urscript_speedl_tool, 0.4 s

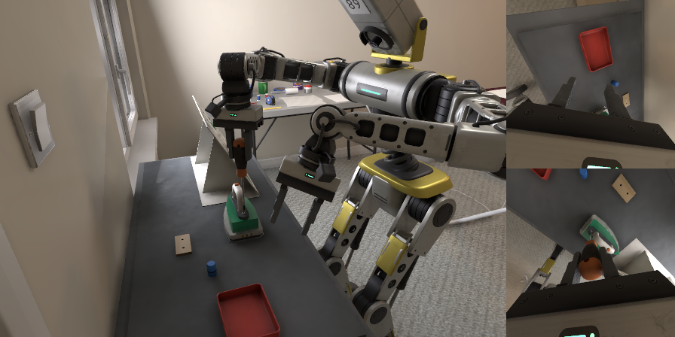R -45 321 759, 0 100 0, -93 0 36, 33. L 56 383 548, -37 91 -18, -92 -32 24, 54. Base. Camera 574, -2 43 90, 100 4 0

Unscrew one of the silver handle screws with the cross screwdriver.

speedl(in_tool([0.004, 0.002, 0.000, 0.00, 0.00, 2.03]), a=5) # right
rq_move(254) # right
speedl(in_tool([0.000, 0.000, 0.000, 0.00, 0.00, 0.00]), a=5) # left
rq_move(130) # left
set_base([0.000, 0.000, 0.000])
